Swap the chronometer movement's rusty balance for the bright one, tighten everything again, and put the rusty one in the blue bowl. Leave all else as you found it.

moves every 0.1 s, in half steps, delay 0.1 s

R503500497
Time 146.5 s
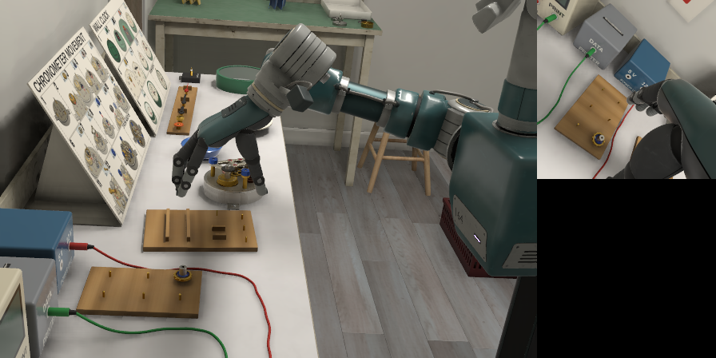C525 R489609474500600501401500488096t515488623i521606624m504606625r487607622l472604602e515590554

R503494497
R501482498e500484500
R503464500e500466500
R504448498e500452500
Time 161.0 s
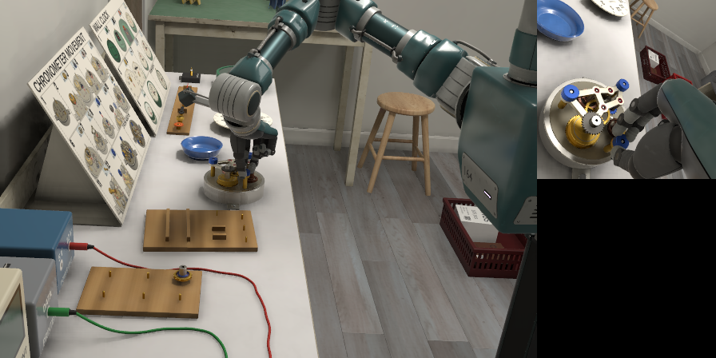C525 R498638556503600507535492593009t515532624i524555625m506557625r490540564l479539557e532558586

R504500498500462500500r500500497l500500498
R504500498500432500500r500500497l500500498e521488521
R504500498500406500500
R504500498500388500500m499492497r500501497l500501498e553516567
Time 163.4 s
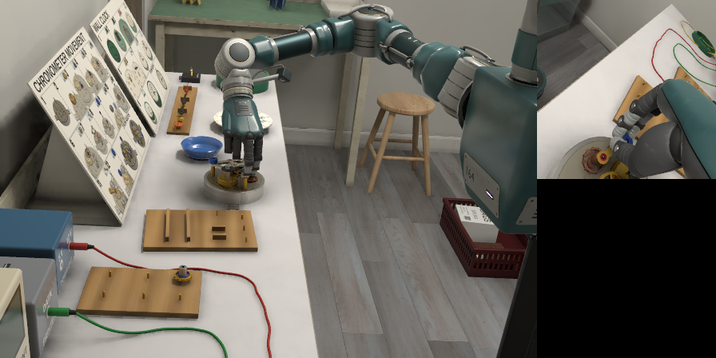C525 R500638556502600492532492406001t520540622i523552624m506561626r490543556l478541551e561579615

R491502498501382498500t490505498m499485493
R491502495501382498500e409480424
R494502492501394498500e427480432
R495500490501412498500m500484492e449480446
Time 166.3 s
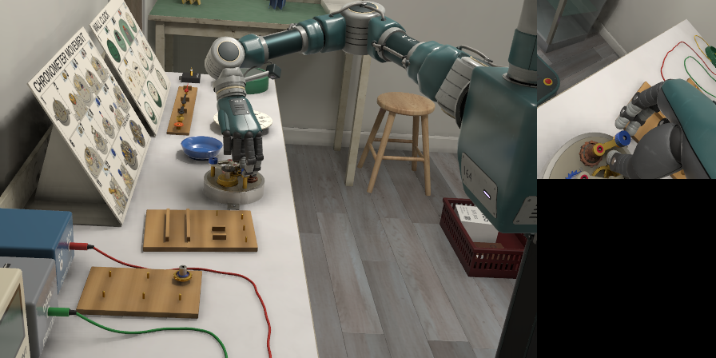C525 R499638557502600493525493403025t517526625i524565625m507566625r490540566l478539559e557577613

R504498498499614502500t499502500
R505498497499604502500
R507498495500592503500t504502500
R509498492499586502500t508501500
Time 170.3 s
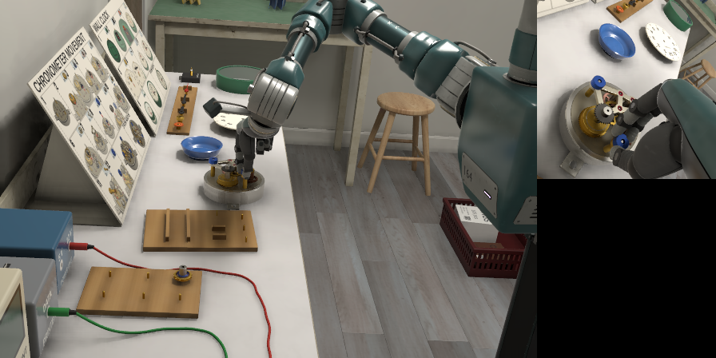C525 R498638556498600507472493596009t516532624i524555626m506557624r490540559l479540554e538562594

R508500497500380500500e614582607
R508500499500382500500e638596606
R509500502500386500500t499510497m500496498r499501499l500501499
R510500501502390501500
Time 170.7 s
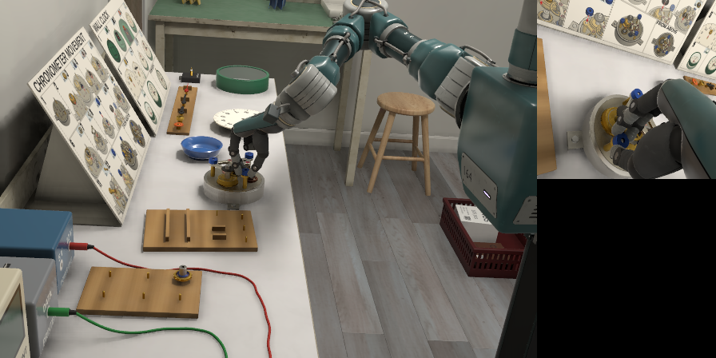C525 R499638555494600503411493544009t516532624i524556626m506558625r490541557l478541552e558574613

R510500501500400500500
R509500502500408500500t499508497m500493497r500501499l500500499
R506500505500414500500
R505500504499418502500
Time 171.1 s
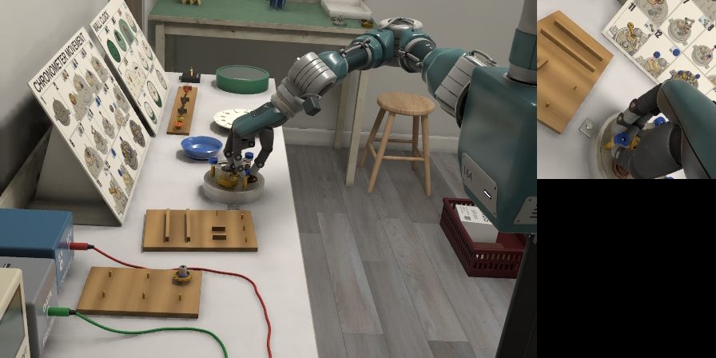C525 R499638555493600499403493478009t515534623i524557626m507560625r490542556l478542551e581585622

R505500504497420500500
R505500504498420499500
R503500505500418500500
R503502505500416500500t499507498i498489496m499493497
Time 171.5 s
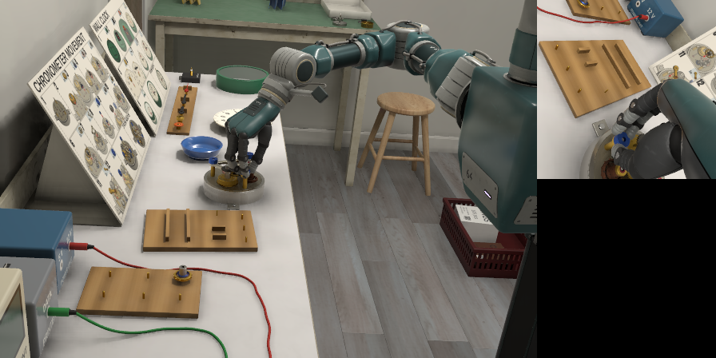C525 R499638555495600495429493430010t516534623i524557626m507560626r490543556l478542551e585587623

R502502504500412500500i498490496
R499500504500402500500t496506499i498492497m499491497
R496500502498390499500t494505499i498497499m500490496
R494500500498384499500
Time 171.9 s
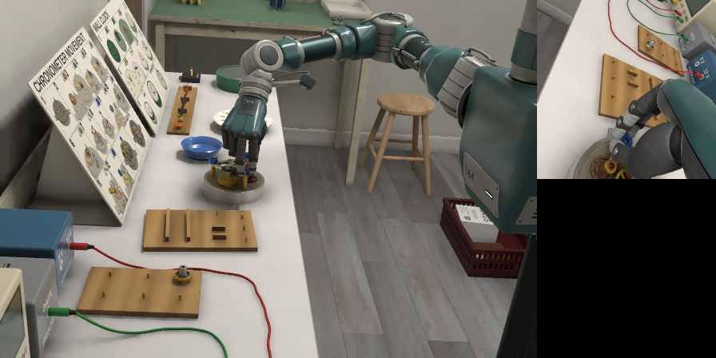C525 R500638556499600493485493401004t519537623i523550624m506562626r490543556l478542551e574583620

R496500499498382499500t493503498m500489495
R495502496500382500500e389480436
R495502493500380500500
R495500493500380500500t493504499i501500500e404482425
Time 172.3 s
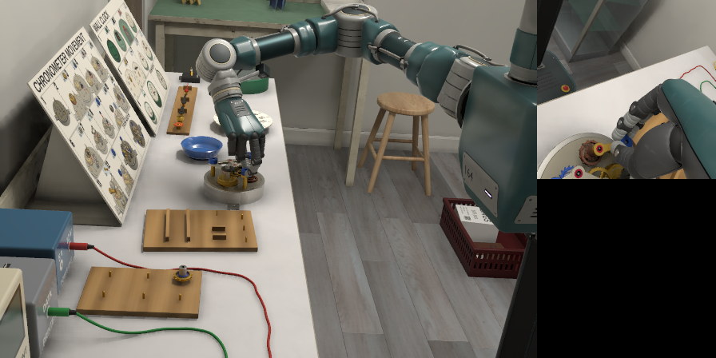C525 R499638557505600494562492422005t517535623i522550624m507560625r490543556l478542551e552578610

R497500492500386500500e423480430
R498498490500406500500e443480443
R499498492500430500500t497505498i500501500m499494497
R502498491500462500500t500502500i499500500m500499500
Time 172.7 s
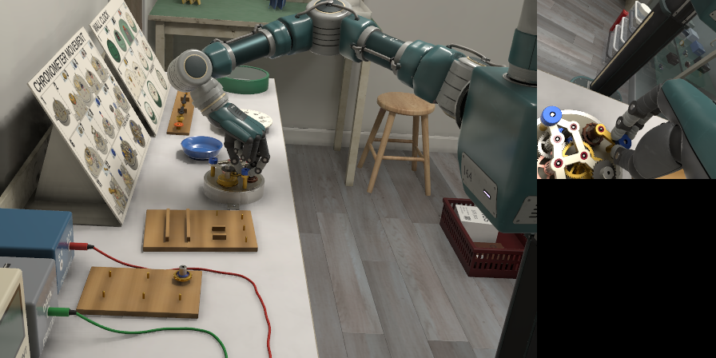C525 R499638556507600498598492481007t515533624i524550624m507559625r490543556l478542551e537574598

R502498491t500500499m500501500
Rt499499500i499500500m500502500
Rt499498500i500501500m500502500
Rt499498500i500502499m500502500
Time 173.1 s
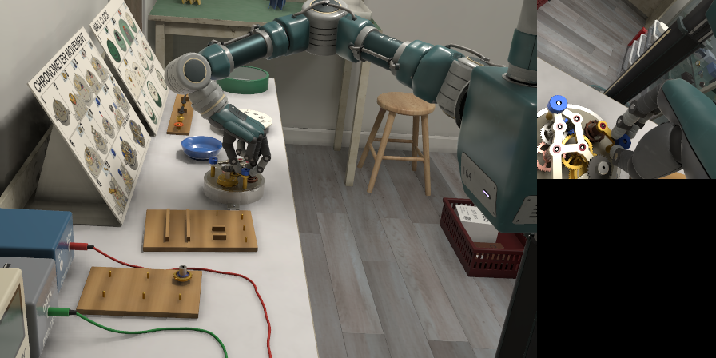C525 R499638556508600499599492492011t516531624i524553625m506562625r490543556l478542551e535573595

Rt499496500i499502499m500503500
hold
Rt500499500i499499499
R503498497500500500500t500502500
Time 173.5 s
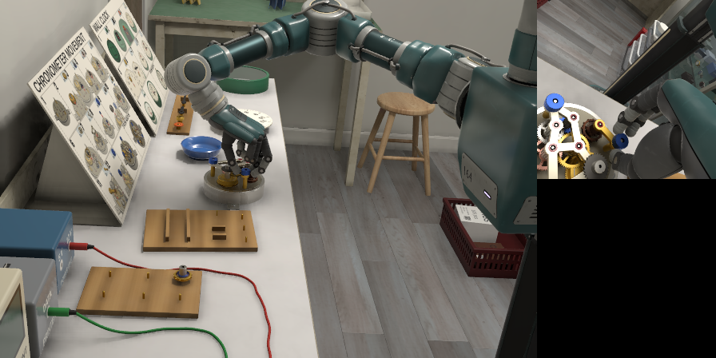C525 R499638555508600499599492492018t515528624i524557625m506564625r490543556l478542551e535574595

Rt500503500
Ri499497499
hold
Ri499497499
Ri499496498
Rt500501499
R501498498500518500500
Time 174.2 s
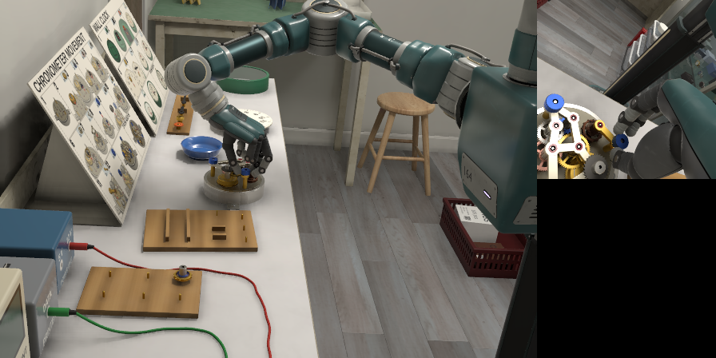C525 R499638555508600499599492492016t515530624i523557624m506565625r490543556l478542551e535574595

R501496498500544500500
R503496500500574500500t500502500i500495499e537504537
R504494501500598500500
R504494501502612501500t501502500
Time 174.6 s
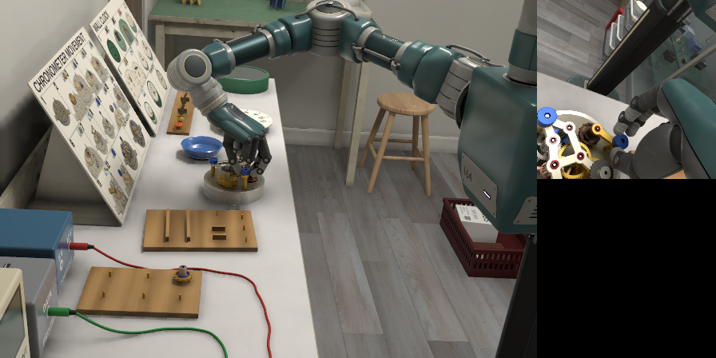C525 R499638556507600497593492465016t515530623i523557624m506565625r490543556l478542551e538574599

R504494501499618502500e590518570
R504496501499618502500
R504496501499618502500
R503498500502616501500t500499500i499497499
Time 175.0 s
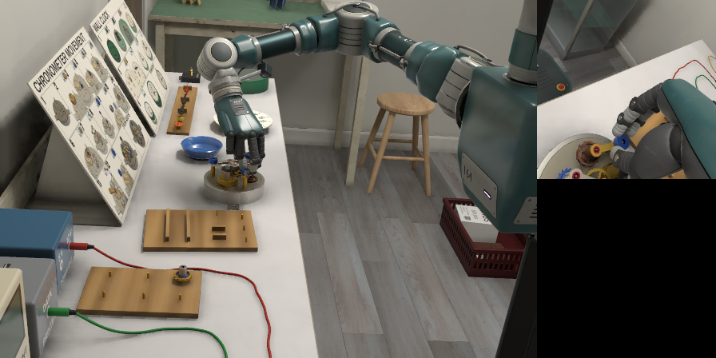C525 R499637556503600493540492409013t515531623i524554624m506565625r490543556l478542551e556577612

R503498500502614501500t500499500i499498499
R501500498500606503500i499499499
R501500498499596502500
R500500497499588502500i499500500
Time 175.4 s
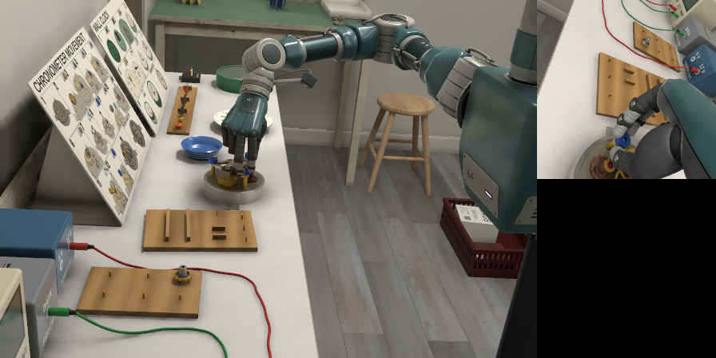C525 R500637556498600494463493407014t515531623i523553623m506565625r490543556l478542551e577584621

R498500499502582501500i499500500
R498502499502580501500
R500504500502580501500i499501500
R500504500502582501500i500501501
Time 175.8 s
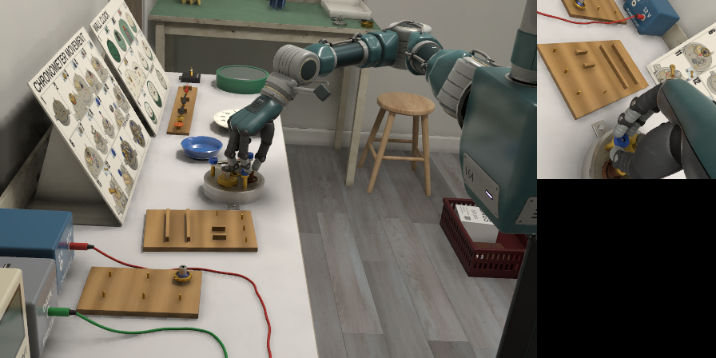C525 R500637555494600495418492443014t515531623i523554623m506565625r490543556l478542551e585587623

R499504502503584500500
R499504502501586498500
R497504503503594500500e412468477
R497506503503604500500
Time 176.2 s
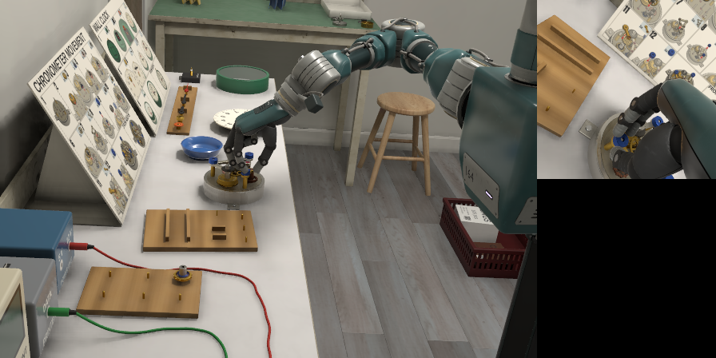C525 R500636555492600498400492496014t515531623i523555624m506565625r490543556l478542551e579585622

R497506503504612498500e359454439
R499508502503616497500e357452421
R502508501504620495500e369460416
R503508500504620495500i500503501e387470413
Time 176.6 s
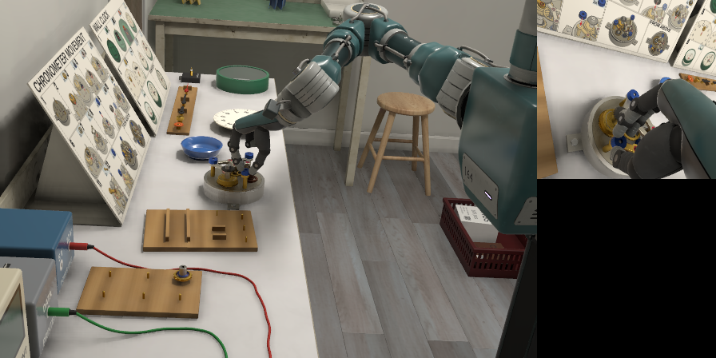C525 R499636555493600503424493565013t515531623i523553623m506565625r490543556l478542551e555576612

R503510500504620495500e409460413
R504510501504618495500i501504501e430450419
R504510501502602494500i501505502e451458434
R504510501502580494500t500499501i501509503m500498500r500498507l501498506e468476454
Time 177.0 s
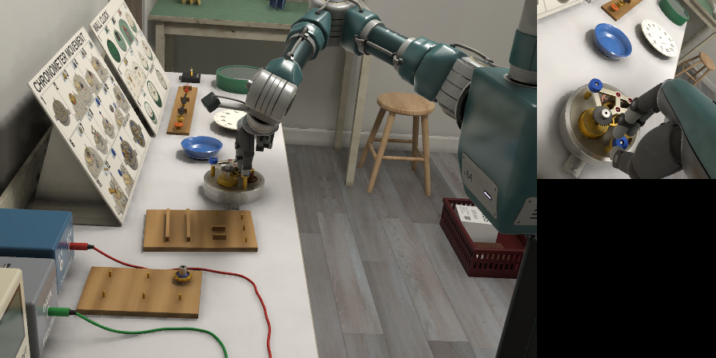C525 R498637555497600506497493600013t515531623i523552623m506565625r490543556l478542551e536568595

R506510500501550496500t500503501i501508503m500495500r500498510l501497509e483488474
Ri501507503m500495500
R504500498t499500500m500495500
Rt500499500m500495500
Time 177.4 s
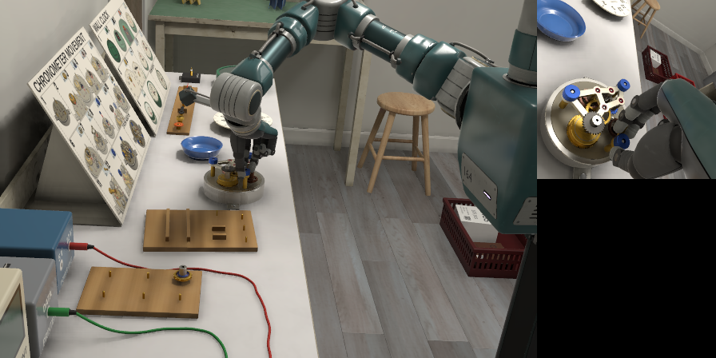C525 R498638556502600507535493594015t515531625i524560626m506561625r490540565l479539559e532564589

R504500498501500498500m500495500
Rt500507499i500497499m500499499
Rt501512497i499494498m499498498r500500498l500501498
R501500498500498500500t501516495i499493497m499496497r500500497l501500497
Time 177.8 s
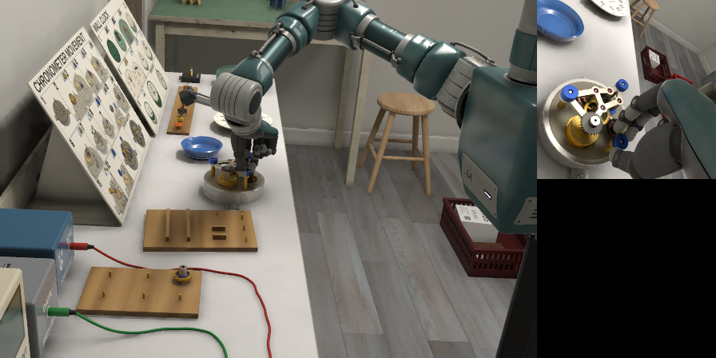C525 R499638556502600507535492593014t515530625i524560626m507558626r490541566l479539560e532564589

R503500500500480500500t501514496m499494498r500500497l501501497
R503500500500454500500t500511497i499496499m500495498r500500497l501501497
R506500500500424500500t500509498i499498500m500496499r500500497
R506500500500400500500t500511497i499496499r500500497l500500498e541492544
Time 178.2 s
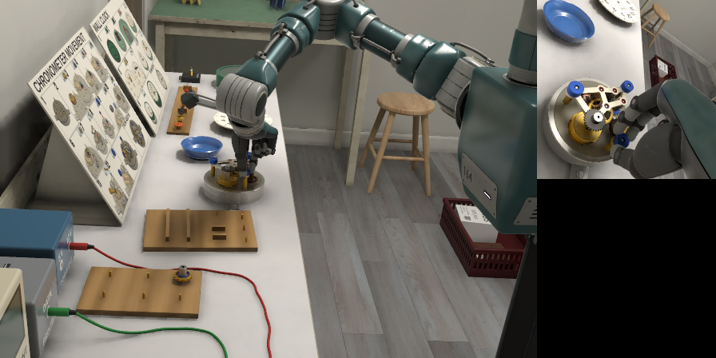C525 R498638555501600507521493598010t516533624i524557625m506558625r490541562l479540556e533564590

R506498500500386500500t500512496m500496498r500500497l500500498
R506500500501382498500t499513496i499495498l500500498e580524582
R506500500500382500500r500501497l500501498e605568602
R507500501500382500500l500501498e629590604
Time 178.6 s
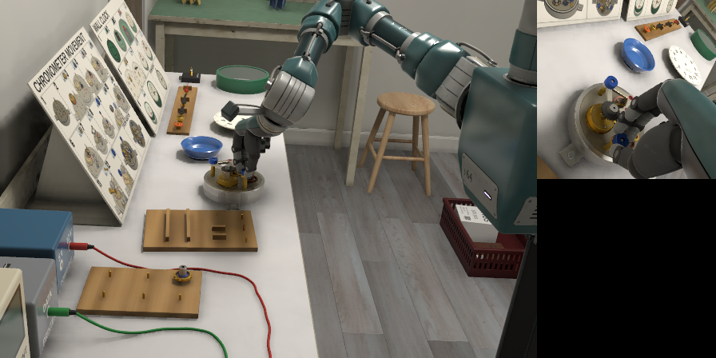C525 R499638555497600506449493586010t517533624i523558625m506558625r490541559l479540553e544564602

R507498501502386501500t498511496i499494498m500495498
R507498501502390501500
R506500502500398500500i499492498r500501499l500501499
R506500502497406500500
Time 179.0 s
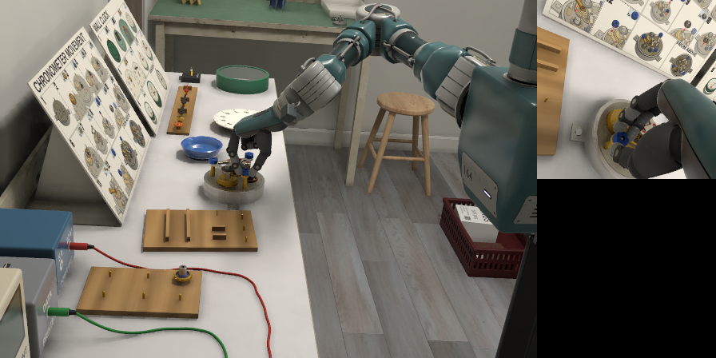C525 R499638555494600502403493523009t516535624i524559625m506559625r490541557l478541551e569580619

R504500501497412500500
R503500503497416500500t498508498i498491497m500493497r499501500
R503500503497420500500
R503500503498422499500
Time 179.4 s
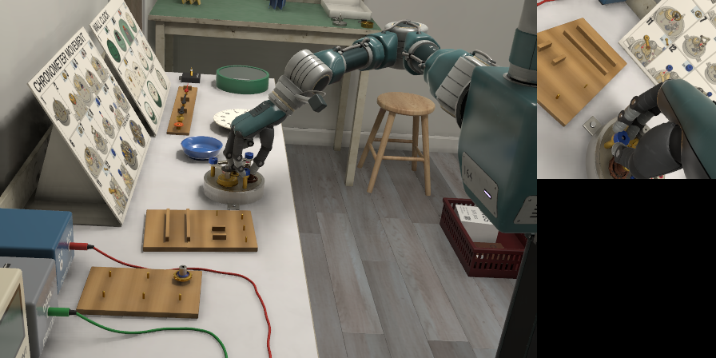C525 R499638556493600498408493461009t515536623i524559626m506560625r490542556l478542551e585587623

R503500503498420499500
R502500501498418499500
R502500501498414499500
R499500502498406499500
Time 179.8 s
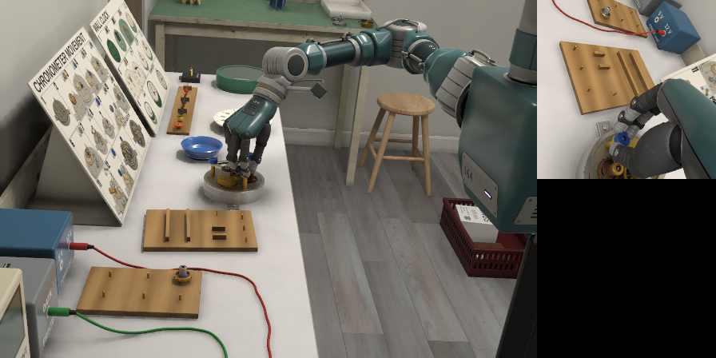C525 R499638556496600494443493418009t518535624i524558625m506561626r489543556l478542551e582586622

R499500502498398499500t494508497i499495498
R496500502498390499500t491506497i499497499m500490496e396468461
R494500500498386499500
R491498498498382499500e383472436
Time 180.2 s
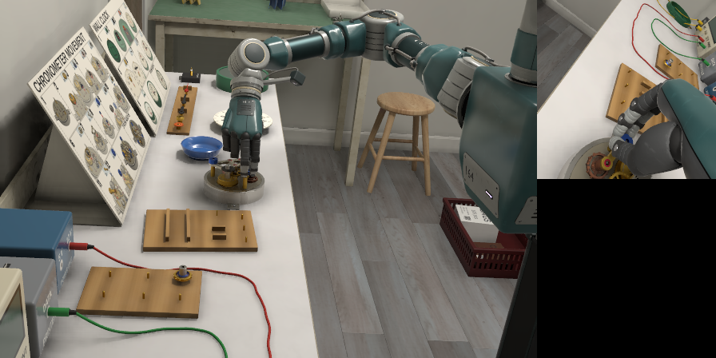C525 R500638556501600493508493401002t521541622i523554624m506561626r489543556l478542551e565580617

R494498495498382499500i501500500m499489496e391476430
R494498492500382500500e403478426
R495500490500382500500m499489495e414480425
R496498489501398498500i499499500m500491496e430484434
